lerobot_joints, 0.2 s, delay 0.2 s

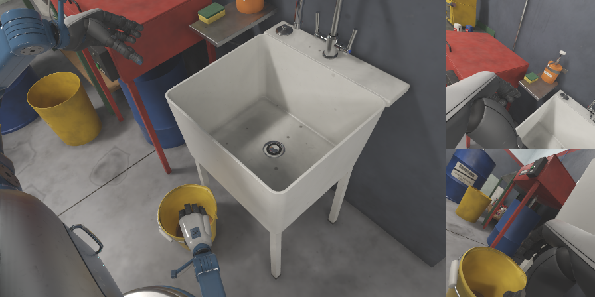R joints 15 17 -72 88 28 -8 -6, 439 247 386, 18 50 -85, 33 78 53, 82, tips 21 15 176, 30 118 178, 6 119 178, -18 119 173, -39 122 155. L joints 8 76 31 143 63 -95 119, 563 439 1105, 65 -42 -63, -48 -87 8, 136, tips 21 15 175, 30 -148 177, 6 -149 178, -18 -150 173, -40 -147 146. Torso joints 195. Camera 284 -354 1630, 32 52 -79, 76 -64 -10
{"right_j1.pos": 15.4, "right_j2.pos": 17.1, "right_j3.pos": -72.2, "right_j4.pos": 88.2, "right_j5.pos": 28.0, "right_j6.pos": -8.4, "right_j7.pos": -6.3, "right_grip.pos": 60, "right_thumb_x.pos": 21.5, "right_thumb_y.pos": 14.9, "right_thumb_z.pos": 176.3, "right_index_x.pos": 29.7, "right_index_y.pos": 118.1, "right_index_z.pos": 178.0, "right_middle_x.pos": 5.8, "right_middle_y.pos": 118.6, "right_middle_z.pos": 177.9, "right_ring_x.pos": -17.6, "right_ring_y.pos": 118.9, "right_ring_z.pos": 172.6, "right_little_x.pos": -39.3, "right_little_y.pos": 122.0, "right_little_z.pos": 154.9, "left_j1.pos": 7.7, "left_j2.pos": 76.0, "left_j3.pos": 31.4, "left_j4.pos": 142.7, "left_j5.pos": 62.6, "left_j6.pos": -94.7, "left_j7.pos": 119.0, "left_grip.pos": 100, "left_thumb_x.pos": 21.3, "left_thumb_y.pos": 15.4, "left_thumb_z.pos": 175.3, "left_index_x.pos": 29.9, "left_index_y.pos": -148.4, "left_index_z.pos": 177.0, "left_middle_x.pos": 5.7, "left_middle_y.pos": -149.0, "left_middle_z.pos": 177.9, "left_ring_x.pos": -17.8, "left_ring_y.pos": -149.9, "left_ring_z.pos": 172.6, "left_little_x.pos": -39.9, "left_little_y.pos": -147.0, "left_little_z.pos": 145.9, "t1.pos": 194.5}

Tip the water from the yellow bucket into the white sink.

{"right_j1.pos": 16.0, "right_j2.pos": 11.8, "right_j3.pos": -72.1, "right_j4.pos": 79.7, "right_j5.pos": 26.0, "right_j6.pos": -13.0, "right_j7.pos": -7.0, "right_grip.pos": 60, "right_thumb_x.pos": 21.8, "right_thumb_y.pos": 14.7, "right_thumb_z.pos": 176.5, "right_index_x.pos": 29.7, "right_index_y.pos": 117.8, "right_index_z.pos": 178.2, "right_middle_x.pos": 5.8, "right_middle_y.pos": 117.7, "right_middle_z.pos": 177.4, "right_ring_x.pos": -17.6, "right_ring_y.pos": 118.6, "right_ring_z.pos": 172.6, "right_little_x.pos": -39.2, "right_little_y.pos": 122.2, "right_little_z.pos": 154.9, "left_j1.pos": 7.7, "left_j2.pos": 75.9, "left_j3.pos": 31.4, "left_j4.pos": 142.8, "left_j5.pos": 62.6, "left_j6.pos": -94.7, "left_j7.pos": 119.0, "left_grip.pos": 100, "left_thumb_x.pos": 21.3, "left_thumb_y.pos": 15.4, "left_thumb_z.pos": 175.3, "left_index_x.pos": 29.9, "left_index_y.pos": -148.4, "left_index_z.pos": 177.0, "left_middle_x.pos": 5.7, "left_middle_y.pos": -149.0, "left_middle_z.pos": 177.9, "left_ring_x.pos": -17.8, "left_ring_y.pos": -149.9, "left_ring_z.pos": 172.6, "left_little_x.pos": -39.9, "left_little_y.pos": -147.0, "left_little_z.pos": 145.9, "t1.pos": 194.6}
